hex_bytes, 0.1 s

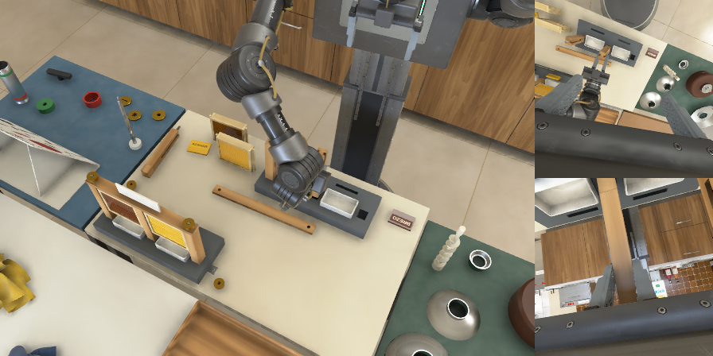R 126 1018 758, 38 58 72, -88 0 47, 25. L 224 631 779, 0 100 0, 93 0 -36, 110. Base. Camera 1210, -1 82 58, 100 1 0

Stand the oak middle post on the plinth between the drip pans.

8117FF80A800800800FF2800800800800800800000800800800
